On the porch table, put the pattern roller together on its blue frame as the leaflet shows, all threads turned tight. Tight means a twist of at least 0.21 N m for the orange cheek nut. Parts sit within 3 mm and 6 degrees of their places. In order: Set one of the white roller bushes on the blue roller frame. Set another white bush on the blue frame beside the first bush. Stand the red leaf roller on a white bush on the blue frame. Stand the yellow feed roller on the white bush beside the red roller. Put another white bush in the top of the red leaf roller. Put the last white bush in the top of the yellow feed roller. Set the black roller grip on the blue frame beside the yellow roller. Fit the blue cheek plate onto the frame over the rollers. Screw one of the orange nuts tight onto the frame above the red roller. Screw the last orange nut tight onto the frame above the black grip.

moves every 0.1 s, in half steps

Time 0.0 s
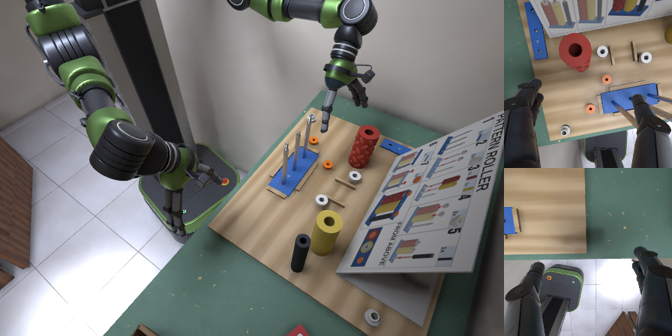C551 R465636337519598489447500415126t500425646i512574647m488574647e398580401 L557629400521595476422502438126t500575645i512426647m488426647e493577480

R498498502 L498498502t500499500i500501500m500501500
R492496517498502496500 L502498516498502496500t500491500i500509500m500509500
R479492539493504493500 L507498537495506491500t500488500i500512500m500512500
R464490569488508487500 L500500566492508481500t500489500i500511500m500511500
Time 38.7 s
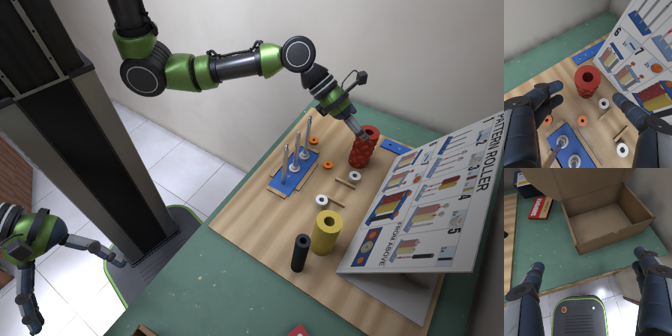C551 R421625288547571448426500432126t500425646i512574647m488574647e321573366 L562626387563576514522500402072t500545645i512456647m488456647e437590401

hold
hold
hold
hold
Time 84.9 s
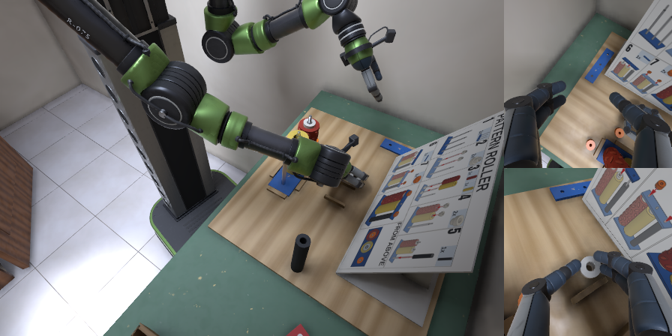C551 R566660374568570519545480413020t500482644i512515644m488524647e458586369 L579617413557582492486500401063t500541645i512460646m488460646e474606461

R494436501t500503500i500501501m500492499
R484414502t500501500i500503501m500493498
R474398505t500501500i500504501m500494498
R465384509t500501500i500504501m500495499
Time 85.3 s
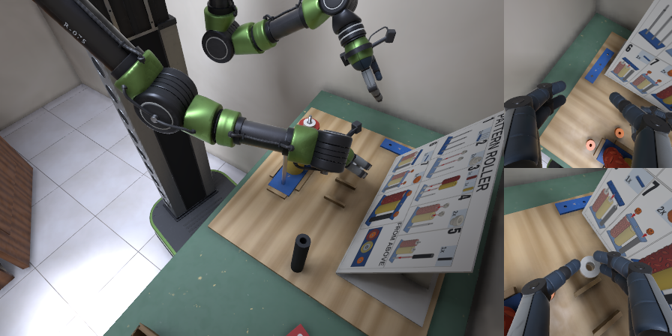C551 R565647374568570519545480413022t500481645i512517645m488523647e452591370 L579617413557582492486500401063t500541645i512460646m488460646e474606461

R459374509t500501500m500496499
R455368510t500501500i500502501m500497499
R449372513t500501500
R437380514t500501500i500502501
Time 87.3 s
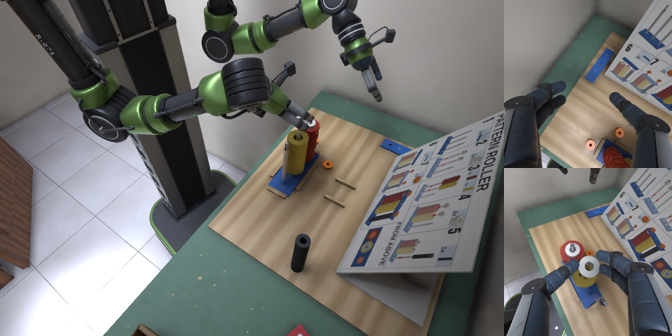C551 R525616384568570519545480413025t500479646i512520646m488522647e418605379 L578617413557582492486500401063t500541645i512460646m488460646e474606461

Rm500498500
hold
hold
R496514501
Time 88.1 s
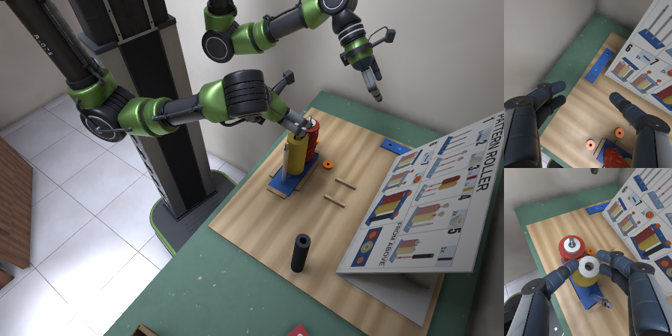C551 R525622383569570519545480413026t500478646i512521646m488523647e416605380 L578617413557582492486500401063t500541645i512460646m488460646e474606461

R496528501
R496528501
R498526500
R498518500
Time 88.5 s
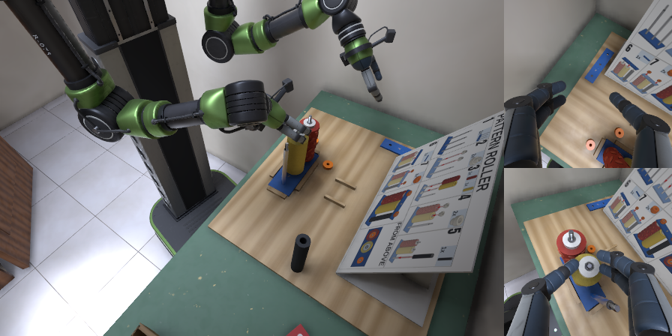C551 R525626383568570519545480413026t500478646i512521646m488523647e414606380 L578617413557582492486500401063t500541645i512460646m488460646e474606461

hold
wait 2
Rm500499500
Rt500501500
Rt500499500i500501500m500501500
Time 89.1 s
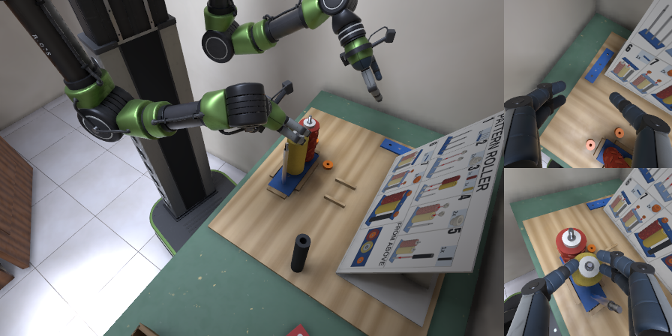C551 R525627383568570519545480413026t500478646i512521646m488523647e414606380 L578617413557582492486500401063t500541645i512460646m488460646e474606461

Rt500497500i500503500m500502500
Rt500496500i500504500m500504500
Rt500495500i500505500m500505500
Rt500493500i500506500m500505500
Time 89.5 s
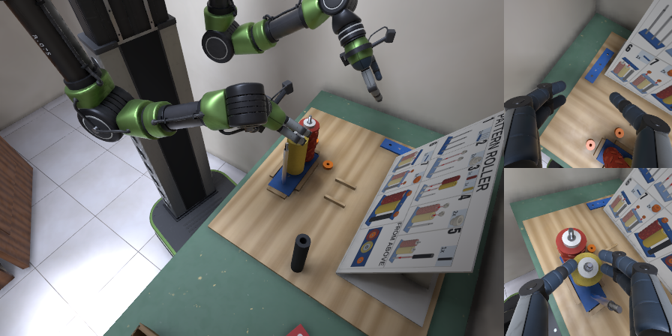C551 R525627383568570519545480413033t500475646i512524646m488526647e414606380 L578617413557582492486500401063t500541645i512460646m488460646e474606461

Rt500495500m500502500
Rm500501500
hold
Rt500500499
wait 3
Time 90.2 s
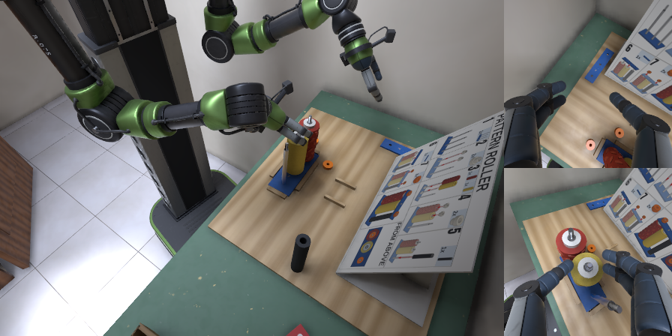C551 R525627383568570519545480413041t500470645i512529647m488529647e414606380 L578617413557582492486500401063t500541645i512460646m488460646e474606461

R483476496
R470454488t500497500i500503500m500503500
R461434465502506498500
R464428438506514497500
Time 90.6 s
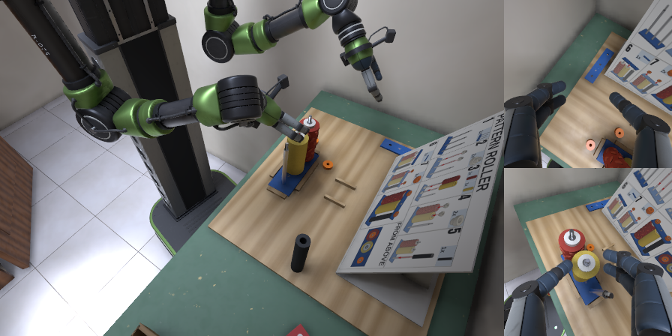C551 R521621381569570519544480412045t500468645i512531647m488530647e412606380 L579617413557582492486500401063t500541645i512460646m488460646e474606461

R476434408509522493500
R490444388511528491500
R494456374511532491500
R491464370511534491500
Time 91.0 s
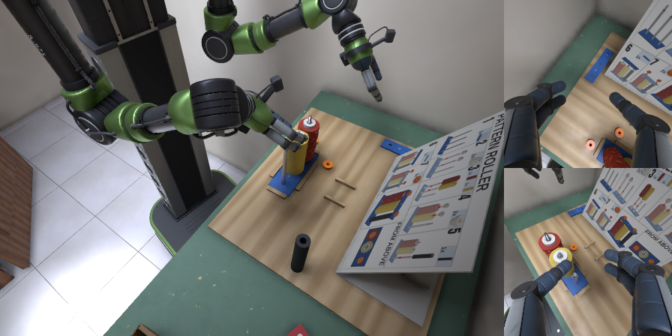C551 R518611363574566512530484406047t500467645i512531647m488531647e413606378 L578617413557582492486500401063t500541645i512460646m488460646e474606461

R481474367511534491500
R471484369511534489500
R461502372511534489500
R452518377511536489500
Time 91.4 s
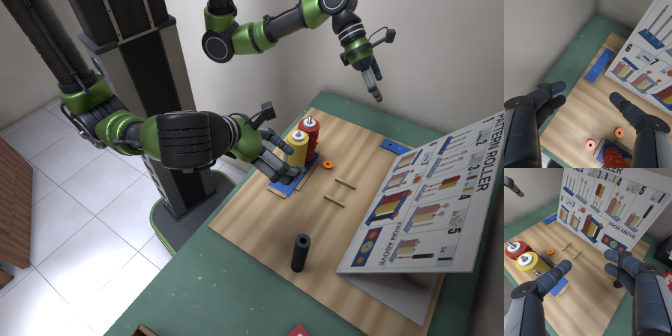C551 R514608340580561501509490401047t500467645i512532647m488531647e412606374 L578617413557582492486500401063t500541645i512460646m488460646e474606461

R444544390511536491500
R437564405511536491500
R440582423511534491500
R452586438509530491500
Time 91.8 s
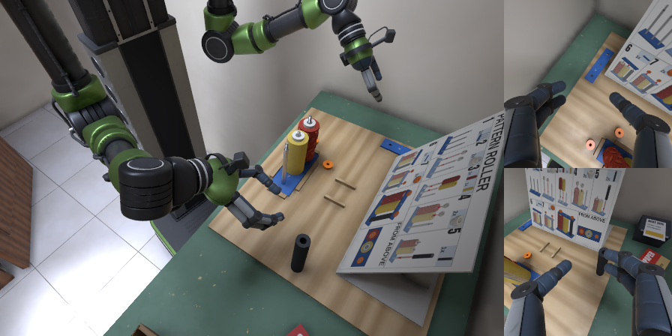C551 R505617322582556489488497401047t500467645i512532647m488532647e406606377 L578617413557582492486500401063t500541645i512460646m488460646e474606461

R483572458505520495500
R513554474502512498500
R523530487
hold
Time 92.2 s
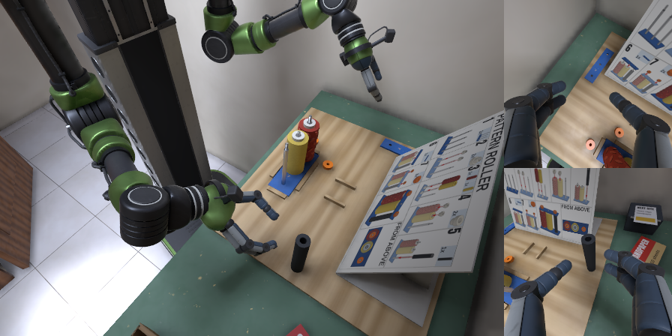C551 R504628316582554483479500402047t500467645i512532647m488532647e405606378 L578617413557582492486500401063t500541645i512460646m488460646e474606461

hold
hold
hold
hold
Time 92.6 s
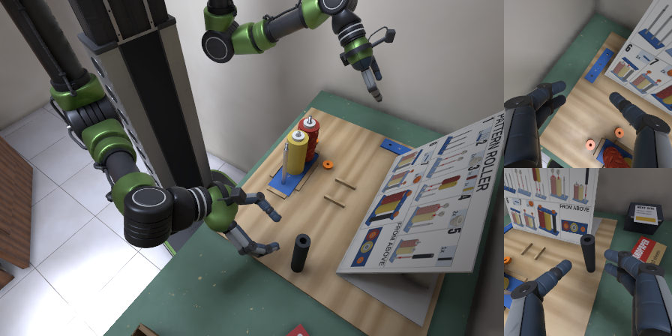C551 R505628315582554482479500402047t500467645i512532647m488532647e405606378 L578617413557582492486500401063t500541645i512460646m488460646e474606461

hold
hold
hold
R498498502
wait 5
R500500502
hold
hold
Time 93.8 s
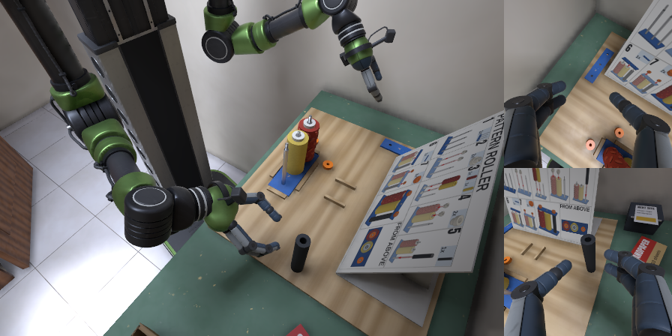C551 R505628316582554482479500402047t500467645i512532647m488532647e405606378 L578617413557582492486500401063t500541645i512460646m488460646e474606461

hold
R516510498
R533522494
R547530490
R549532492
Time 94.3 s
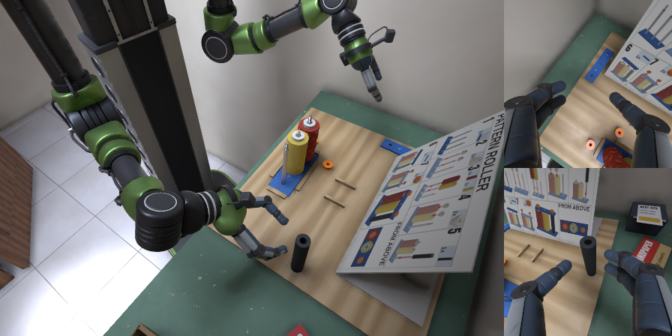C551 R510631315582554482479500402047t500467645i512532647m488532647e408606376 L578617413557582492486500401063t500541645i512460646m488460646e474606461

R543528492
R536524495
R528518494
R524516495t500504500i500496500m500495500
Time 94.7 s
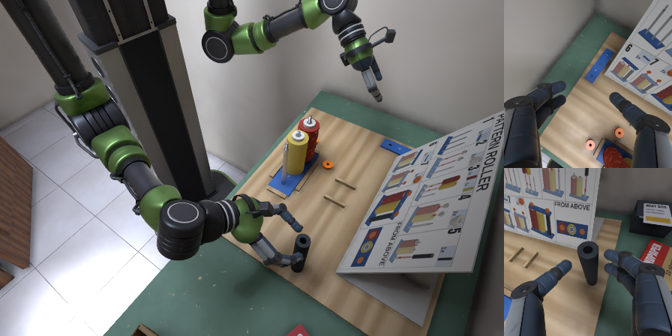C551 R517636313582554482479500402047t500467645i512532647m488532647e411605372 L578617413557582492486500401063t500541645i512460646m488460646e474606461

R516510498t500512500i500488500m500488500
R510506499i500488500m500488500
Rt500505500i500496500m500499499
Rt500507498i500494498m500493498
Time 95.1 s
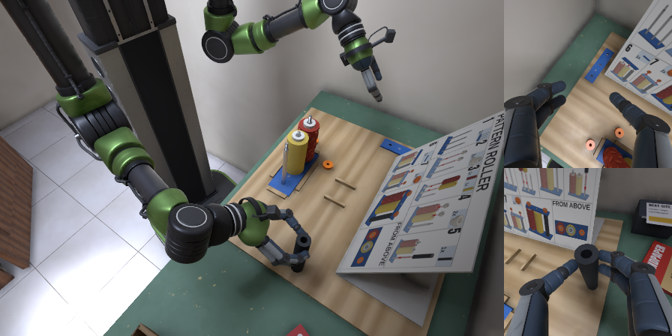C551 R519638312582554482479500402027t500477645i512521647m488522647e413605370 L578617413557582492486500401063t500541645i512460646m488460646e474606461

Rt500518493i500486495m500484495
Rt500527487i500478491m500476491
Rt500527487i500478492m500476491
Ri500479492
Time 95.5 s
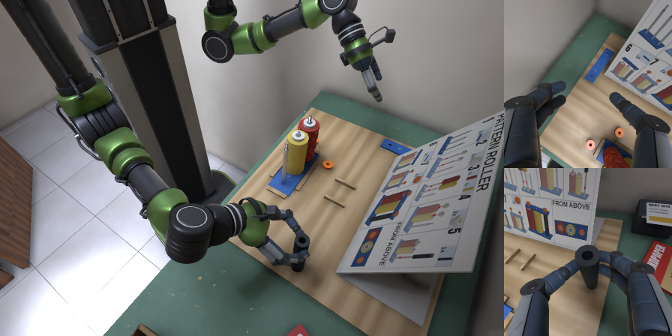C551 R519638312582554482479500402021t500481643i512519646m488520646e413605370 L578617413557582492486500401063t500541645i512460646m488460646e474606461

R498484502t500524489i500480492
R498460502m500477491
R497434508500498500500
R496416517500494500500
